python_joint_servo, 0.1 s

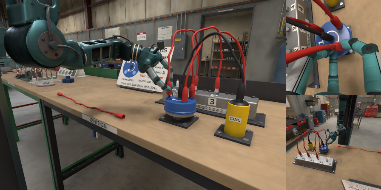R joints -38 -12 111 -74 -70 -121, 418 19 126, 46 -47 -75, -79 17 -59, 6, tips 0 -4 152, 22 13 151, -5 3 152. Torso joints 819. Base. Camera 103 -427 234, 42 87 -25, 90 -43 0
arm.servo_j([-0.670, -0.218, 1.944, -1.295, -1.213, -2.116])
arm.gripper.move(0.006)
arm.move_thumb(0.000, -0.004, 0.152)
arm.move_index(0.022, 0.013, 0.151)
arm.move_middle(-0.005, 0.003, 0.152)
torso.move(0.819)
base.move(0.000, 0.000, 0.000)

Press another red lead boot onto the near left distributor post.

arm.servo_j([-0.663, -0.218, 1.911, -1.305, -1.199, -2.082])
arm.gripper.move(0.034)
arm.move_thumb(0.000, 0.025, 0.130)
arm.move_index(-0.013, -0.007, 0.127)
arm.move_middle(0.031, -0.018, 0.117)
